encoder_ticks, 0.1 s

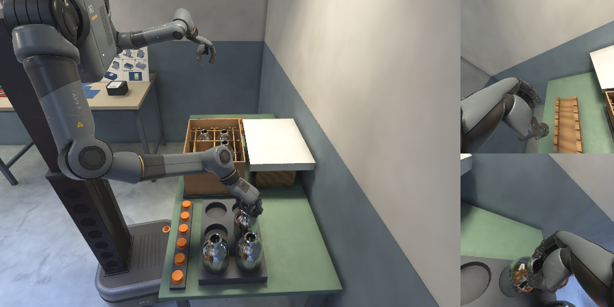R joints 3 35 -37 83 -9 -58 87, 510 -331 173, -1 0 -100, 78 -63 0, 31, tips 17 22 123, 26 69 125, 6 70 124, -13 40 61. L joints -11 50 0 129 23 -80 50, 479 401 452, 1 0 -100, -90 -43 -1, 44, tips 17 -16 124, 26 -77 124, 6 -77 125, -13 -40 66. Torso joints 913. Base. Camera 332 -850 832, 17 77 -61, 98 -21 1
2082,2448,1627,2995,1951,1388,3033,31,17,22,123,26,69,125,6,70,124,-13,40,61,1919,2621,2053,3512,2308,1135,2622,44,17,-16,124,26,-77,124,6,-77,125,-13,-40,66,913,0,0,2048

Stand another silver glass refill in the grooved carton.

2077,2454,1632,3017,1957,1374,3025,16,19,44,117,25,57,122,6,59,121,-13,40,59,1918,2621,2053,3512,2308,1135,2622,45,17,-16,124,27,-77,124,6,-78,124,-13,-40,66,913,0,0,2048
